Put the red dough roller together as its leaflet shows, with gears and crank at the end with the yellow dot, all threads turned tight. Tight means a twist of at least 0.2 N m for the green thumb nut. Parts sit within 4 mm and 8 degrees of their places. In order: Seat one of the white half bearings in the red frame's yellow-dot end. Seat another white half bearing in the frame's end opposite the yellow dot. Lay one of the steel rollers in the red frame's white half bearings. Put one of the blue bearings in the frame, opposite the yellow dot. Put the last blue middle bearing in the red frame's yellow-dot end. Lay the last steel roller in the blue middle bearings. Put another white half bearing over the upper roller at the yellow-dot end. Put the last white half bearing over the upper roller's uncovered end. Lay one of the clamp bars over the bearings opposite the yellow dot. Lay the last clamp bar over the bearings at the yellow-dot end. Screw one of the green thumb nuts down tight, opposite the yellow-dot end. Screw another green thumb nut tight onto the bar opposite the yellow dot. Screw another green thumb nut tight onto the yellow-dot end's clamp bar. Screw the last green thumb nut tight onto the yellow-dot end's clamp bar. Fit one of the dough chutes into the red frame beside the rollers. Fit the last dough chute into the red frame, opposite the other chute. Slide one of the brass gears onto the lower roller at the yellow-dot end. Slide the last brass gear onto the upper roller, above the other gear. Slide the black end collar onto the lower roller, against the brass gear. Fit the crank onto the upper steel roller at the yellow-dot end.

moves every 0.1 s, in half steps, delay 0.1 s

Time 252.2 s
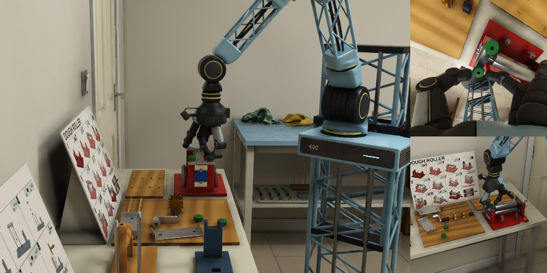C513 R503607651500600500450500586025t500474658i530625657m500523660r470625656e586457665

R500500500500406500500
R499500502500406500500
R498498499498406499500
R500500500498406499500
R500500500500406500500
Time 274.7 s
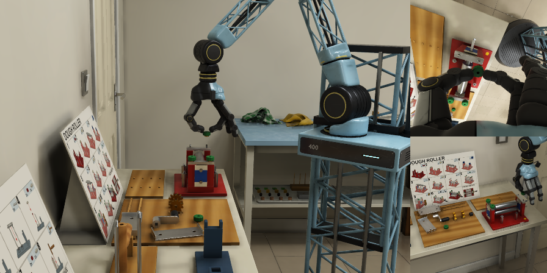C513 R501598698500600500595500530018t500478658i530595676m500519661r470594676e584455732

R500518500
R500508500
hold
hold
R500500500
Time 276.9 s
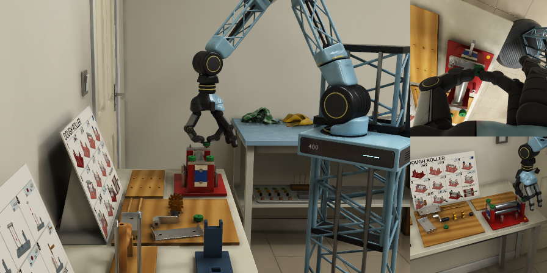C513 R501606698501600499595500531008t500480657i530595676m500511657r470594676e577458735

Rt500506498m500497500
Rt500506498
Rt500507498m500498500
Rm500498500
R500500500
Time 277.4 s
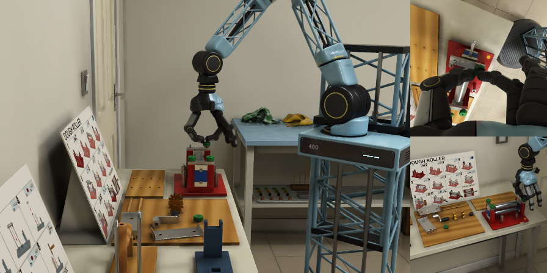C513 R501606698500600499595500531002t500482658i530595676m500507657r470594676e577458735

Rt500506497
Rt500507497m500498500
hold
Rt500507497m500498499
Rt500505498i500502500m500499500r500503499
Rt500500499i500511495m500506502r500511495
R506500502t500493500i500521488m500515503r500522488
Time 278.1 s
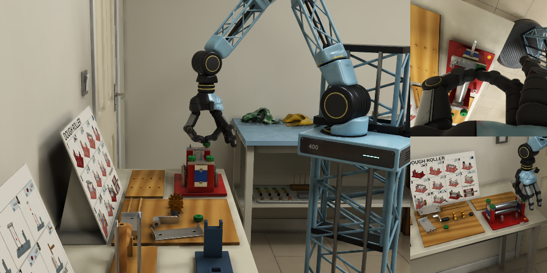C513 R500606697500600499595500531000t500484658i530595676m500505657r470595676e577458735

Rt500490501i500522486m500518503r500527482
Rt500490501i500516489r500518487
Rt500495500i500511491r500510492
Rt500498499
hold
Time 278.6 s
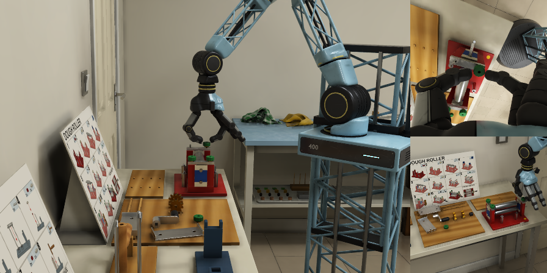C513 R501606698501600500595500531026t500474658i530622659m500523660r470624658e577458735

hold
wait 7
R504500501
R508502503
R506502502502500501500
R503502502
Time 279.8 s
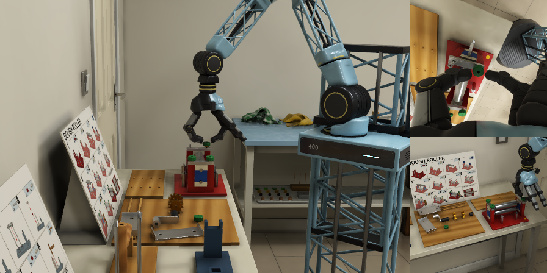C513 R502606698501600500595500531026t500474658i530625657m500524660r470625657e578458735

hold
hold
hold
hold
R501500498500494500500t500505500m500496500
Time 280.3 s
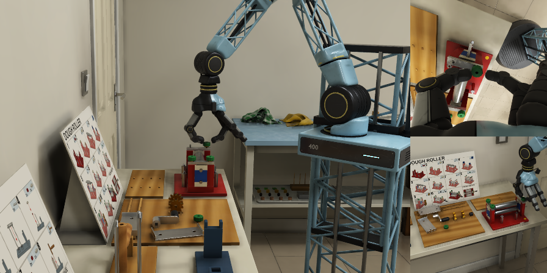C513 R502606698500600500595500531026t500474658i530625657m500524660r470625657e578458735

R500500500500486500500t500506500m500495500
R500500500500482500500m500495500e498508520
R502500501500484500500t500499500m500495500e497510529
R502502501500490500500m500495500
R503502500500500500500t500499499m500495500
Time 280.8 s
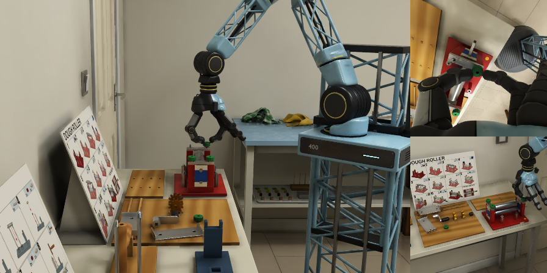C513 R502606698500600500591500542018t500476659i530625657m500517660r470625657e578459738

R501500498500524500500m500495500
R501500498500550500500t500503499i500499501m500497499
R500500497500574500500t500504498i500496504m500496497r500496503
R498500499500592500500i500493506m500496497r500494505
R500500500500598500500t500506498m500493496r500493506
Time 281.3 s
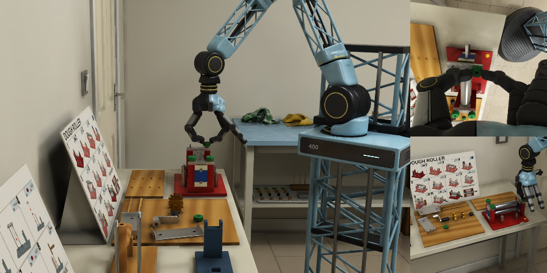C513 R502606698500600500600500502016t500476658i530623659m500516660r470622659e578458734

R500500500500598500500i500495504m500492496r500492506
R499500502500598500500t500506498i500494504m500491496r500492506
R499500502500596500500t500507497i500493505m500490495r500493505
R500500503500596500500i500493505m500489495r500493505e504494473
R500500503500596500500t500507497i500492505m500488494r500494504
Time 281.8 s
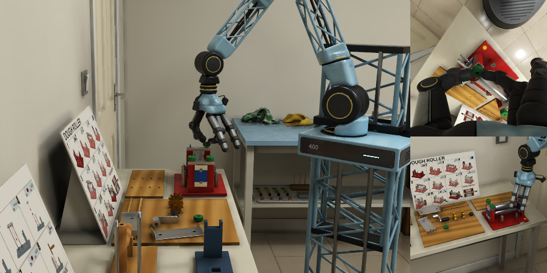C513 R502606697500600500564500423016t500477658i530613666m500516661r470611667e579455723

R500500503500594500500r500495503
R502500504500592500500t500508496i500494503m500487493r500496502
R502500504500594500500i500494503m500486492r500495503
R502500504500594500500t500508496i500493504m500485492r500494503
R502500504500592500500t500509495i500493504r500494503
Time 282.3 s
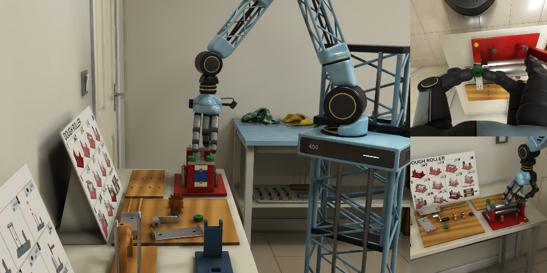C513 R501606697500600500483500401016t500477658i530603672m500517661r470604672e580454716

R504500505500592500500
R504500505500594500500i500496502r500495502e503498485
R504500505500594500500
R505500503501592498500
R505500503501592498500
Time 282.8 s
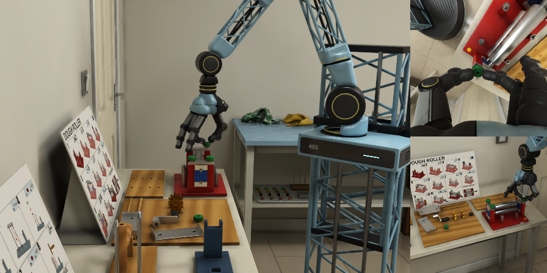C513 R501606698499600500419499441016t500478658i530596676m500517661r470596675e580453711

R505500503500590500500
R505500503500590500500
R505500503500590500500
R505500503498590499500
R506500502498590499500
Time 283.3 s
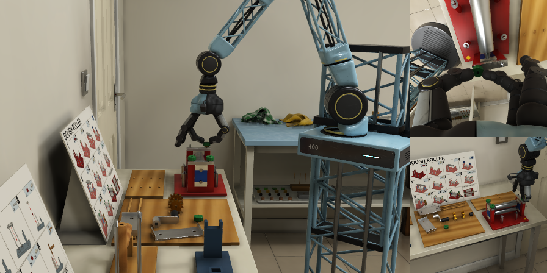C513 R501606698499600500404499528016t500478658i530596676m500517661r470596675e581453706

R506500502501590498500e501500491
R506500502501588498500
R506500502500588500500
R506500502500588500500t500507496i500499500m500483491r500499501
R506500502498590499500
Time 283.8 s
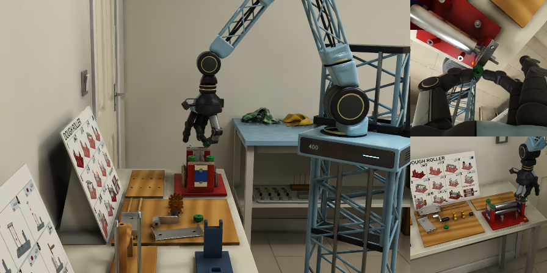C513 R501606698499600500455499589016t500478658i530596676m500517661r470596676e581453702

R507500500498590499500
R506500499500590500500
R506500499501588498500
R506500499501588498500
R506500499500588500500
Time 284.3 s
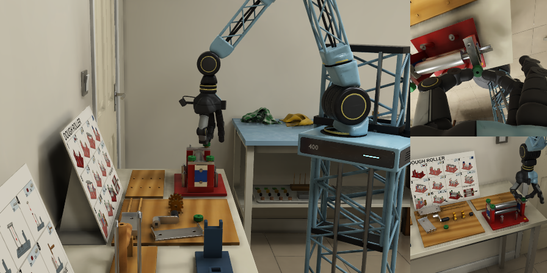C513 R501606699499600500527500596016t500477659i530595676m500516661r470595676e581453698

R504500498500590500500
R504500498500590500500e498500489
R503500500501590498500
R503500500501578498500
R500500500500552500500
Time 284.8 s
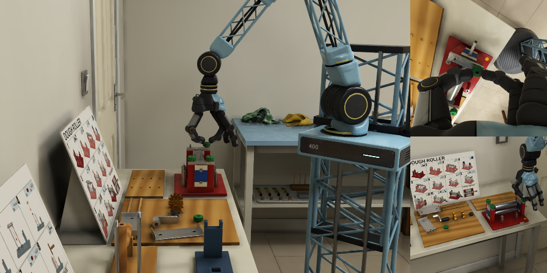C513 R502606698499600500592500538016t500477659i530595676m500516661r470595676e581452694

R500500500498528499500
R500500500498518499500
R500500500501518498500
R500500500500518500500
R500500500500518500500
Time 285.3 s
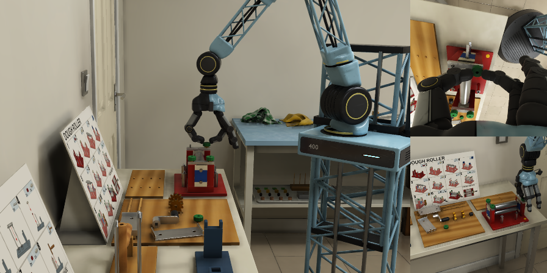C513 R502606698500600500599500513016t500477659i530595676m500516661r470595676e581453692

R500500500500520500500
R500500500500520500500e501504481
R500500503500518500500e500506466
R500500503500518500500e499508456
R500500503501520498500e498508454
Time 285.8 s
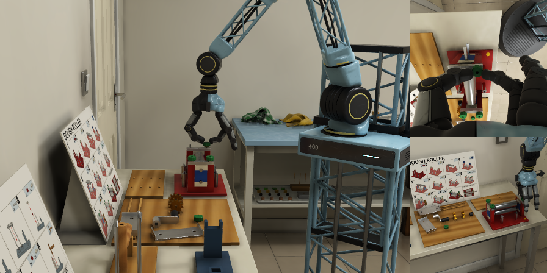C513 R502606698500600500600500496016t500477659i530595676m500516661r470595676e582453688

R500500503500520500500m500485491e497510452
R500500503500520500500t500504498m500493496e497512444
R500502503500522500500t500499500m500499500e496516439
R500502503501526498500m500501500e495520433
R500500503500526500500t500499500e494524428
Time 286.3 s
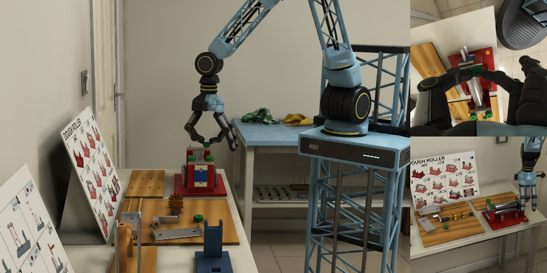C513 R502606698500600500598500479016t500477659i530595676m500516661r470595676e581456674

R500500500500524500500t500498500m500502500e494526428
R498500499500516500500m500502500
Rt500495500i500507497m500507500r500507497
Rt500497499i500516491m500507499r500517491
Rt500499500i500517491m500505499r500518489
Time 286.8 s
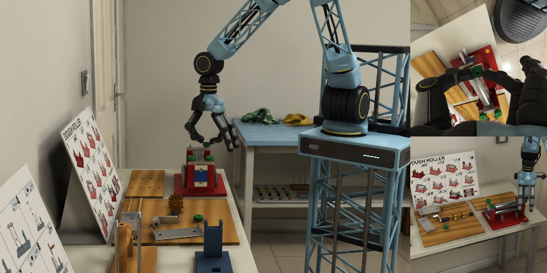C513 R502606698500600500593500463024t500473659i530599674m500521661r470599675e580460662

R501500498502496501500t500501499i500516490r500515490e501504491
R500500500502478501500t500502500i500514490r500513490e499510477
R498500499500454500500i500511491r500511491e495508482
R498502499500428500500
R499500502500408500500m500499500
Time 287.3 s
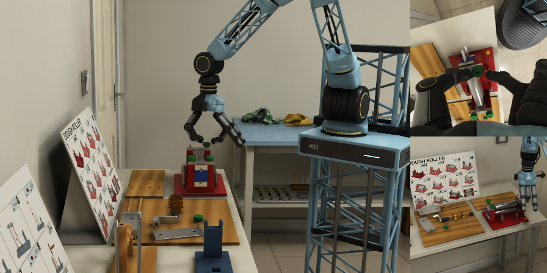C513 R501606698500600500599500485027t500474658i530622659m500524660r470622659e580461659

R500498503500400500500i500502498
R500498500500400500500r500501499
R498500499500400500500
R500500500500400500500
R500500500500402500500
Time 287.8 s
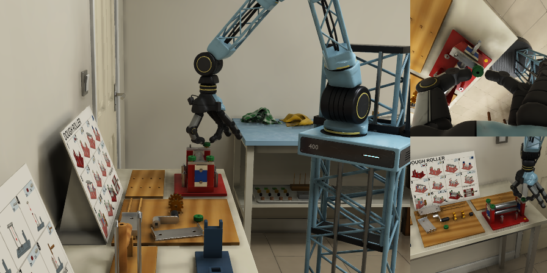C513 R501606698500600500572500569026t500474658i530624657m500523660r470624657e581457671

R500498500500404500500
R500498500500404500500
R500500500500406500500
R500500500500406500500
R500500500500406500500
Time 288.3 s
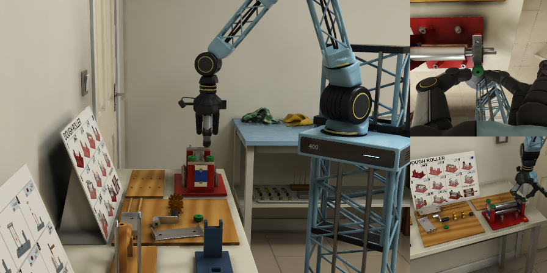C513 R501606698500600501493499600026t500474658i530625657m500523660r470624657e581455680

R500498500500408500500
R500498500500408500500
R500500500498410499500
R500500500498410499500
R500500500500410500500
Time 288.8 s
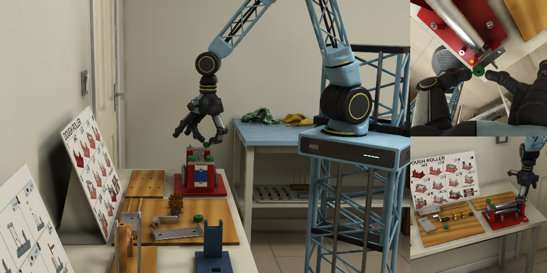C513 R501606698500600500420500560026t500474658i530625657m500523660r470624657e581453687

R500500500500408500500
R500500500500410500500
R500500500500410500500
R501498498500410500500
R501500498500410500500
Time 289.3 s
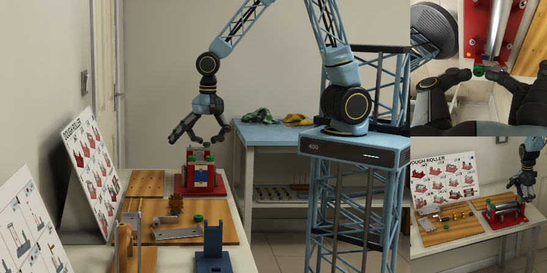C513 R501606698500600501402500481026t500474658i530625657m500523660r470624657e581453692

R500500500500410500500
R502500501500408500500
R502500501500408500500
R502500501500410500500
R500500500500410500500
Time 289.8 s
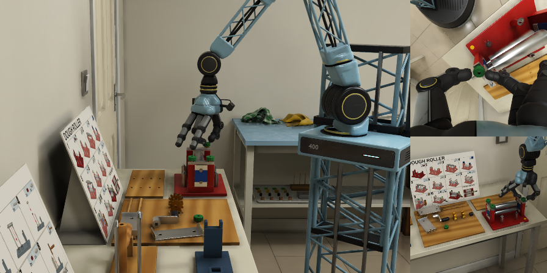C513 R501606698499600500449500414026t500474658i530625657m500523660r470624657e581452697

R500500500500410500500
R502500501501410498500
R502500501501410498500
R500500500500410500500
R500500500500408500500
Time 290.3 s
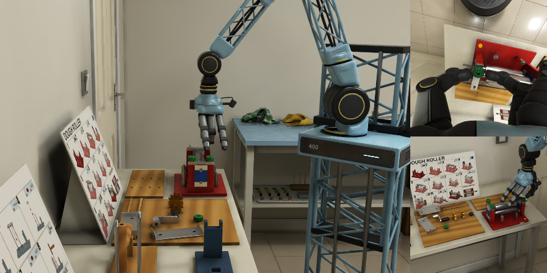C513 R502606698500600500529500404026t500474658i530625657m500523660r470624657e581452701

R502500501500408500500
R503500500500410500500
R502500501500410500500
R500500500500424500500t500503500m500496500
R500502500500452500500t500505500m500495500
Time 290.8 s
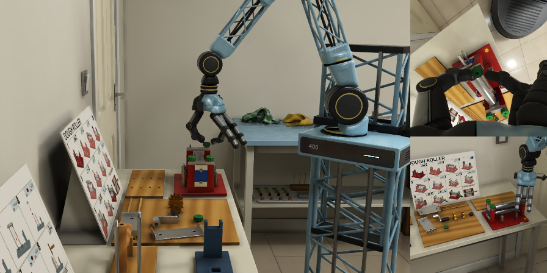C513 R502606698500600500590501457025t500474658i530625657m500523660r470624657e581452706

R500500500500474500500m500495500
R501500498500482500500t500499500m500495500
R501500498500484500500t500499499m500495500
R500500500500484500500m500495500
R500500500500484500500m500498500
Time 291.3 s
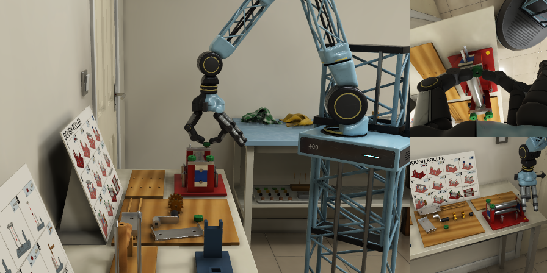C513 R502606698499600500598501480017t500476658i530625657m500516661r470624657e581452707

R500500500500484500500t500504498i500498502m500495497r500498502
R500502500500484500500i500495504r500496504
R499502502500484500500t500505498i500494505m500493496r500494505
R500500500500484500500t500505498i500493506r500492506
R500500500500484500500t500506498i500494505m500492496r500492506
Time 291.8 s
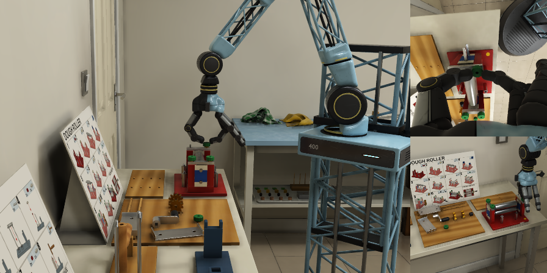C513 R502606698499600500600501494016t500476658i530621660m500516661r470621660e581452708

R500502500500484500500i500492506m500491496r500492505e498502513
R500502500501482498500t500507498i500492506m500490495r500493505e497504529
R502502501501482498500t500507497i500492505m500489494r500493504e496506541
R502502501500482500500i500494504m500488494r500494504e495506545
R502502501498482499500t500508497i500495503r500494504e495506545
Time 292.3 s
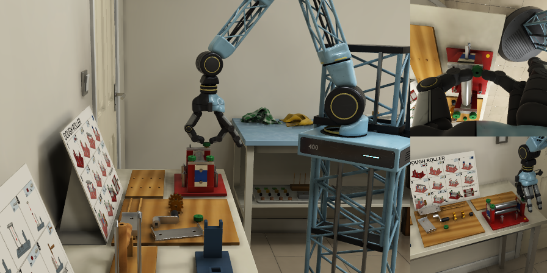C513 R502606698500600501599500511016t500476658i530608669m500516661r470608669e580453713

R502502501498482499500i500494503m500487493r500494503e494508547
R501502498500482500500t500509496m500486493r500494504e495510550
R501502498500482500500i500494503m500485492r500494503e493512551
R501502498500482500500t500510496i500494503r500495503e494512547
hold
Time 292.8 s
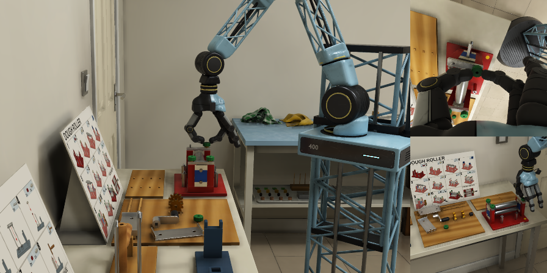C513 R502606698500600500596500527016t500476658i530600673m500516661r470599674e579455725

R501502498500502500500i500496502r500497502
R501502498500526500500
R501502498500550500500
R501502498498574499500
R500502500498592499500
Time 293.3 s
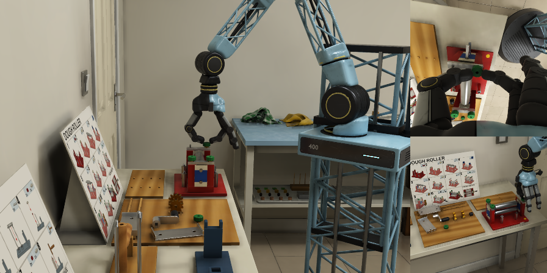C513 R502606698499600500600501507016t500477658i530596676m500516661r470596676e579455726

R500502500500598500500
R500502500501596498500
R499502502500596500500
R500500503500596500500
R500500503500594500500
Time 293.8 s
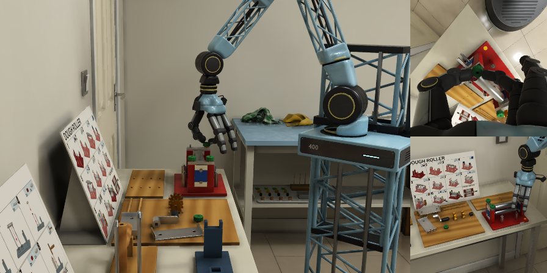C513 R502606698499600500570500428016t500477659i530596676m500516661r470596676e580454718

R500502503500594500500
R500500503500596500500
R502500504500596500500
R502500504500596500500e499498487
R502500504500594500500
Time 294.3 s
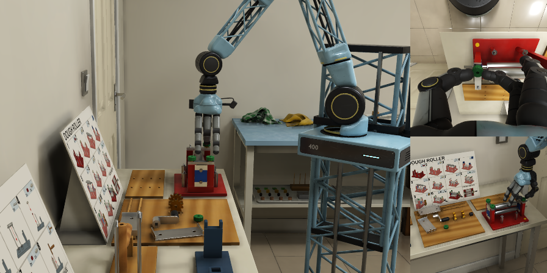C513 R501606697500600500491500400016t500478659i530596676m500517661r470596676e580453712

R502500504500594500500
R502500504500592500500
R502500504500592500500
R504500505500592500500
R504500505500592500500
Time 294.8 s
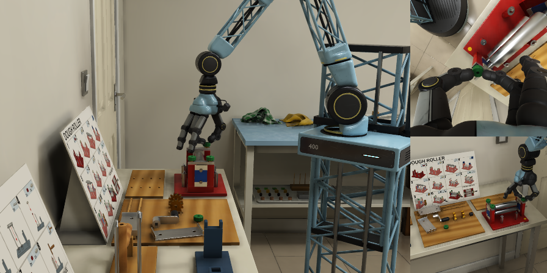C513 R501606698500600500420500440016t500478659i530596676m500517661r470596676e580453708

R505500503500592500500
R505500503500592500500
R505500503500590500500
R505500503500590500500
R505500503498592499500
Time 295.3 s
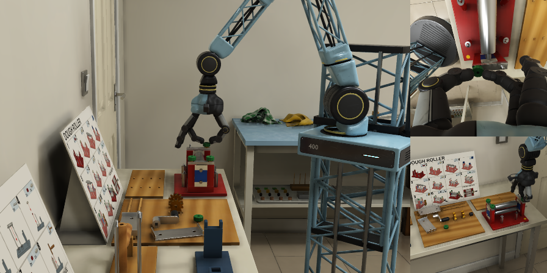C513 R501606698499600500402499517016t500478659i530596676m500517661r470596676e580452703

R505500503498592499500
R506500502501592498500e501502488
R504500501501590498500
R504500501500590500500
R504500501500592500500
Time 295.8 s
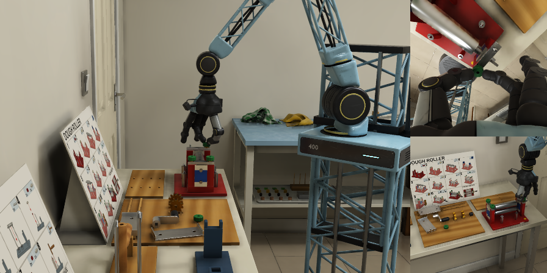C513 R501606698500600500446500584016t500478659i530596676m500517661r470596676e580453699

R504500501500592500500
R504502501500592500500
R504502501500590500500
R504502498500590500500
R504502498500592500500
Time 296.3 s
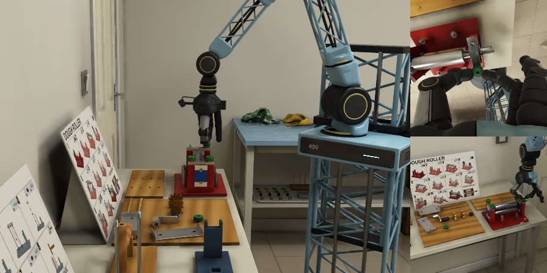C513 R501606698500600500525500597016t500478659i530596676m500517661r470596676e581453695

R503502500500592500500
R501502498500592500500e499502487
R501500498500594500500
R501500498500594500500
R500502497500594500500
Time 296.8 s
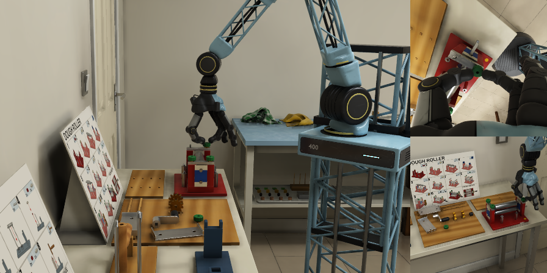C513 R502606698499600500589500545016t500478659i530596676m500516661r470596676e581453690

R498502499500590500500
R498502499500566500500e497506466
R498502499500540500500e496508456
R497502500500524500500e495512448
R499502502500520500500e496514443
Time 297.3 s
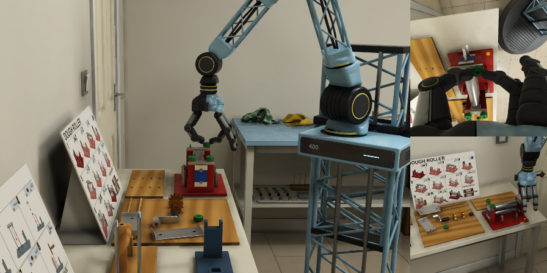C513 R502606698500600500599500487016t500478659i530596676m500517661r470596676e581454682

R499502502500518500500e496516443
R499502502500518500500e496516443
R499502502500520500500e494520442
R497502500501520498500e493522439
R499502502501520498500e492524438
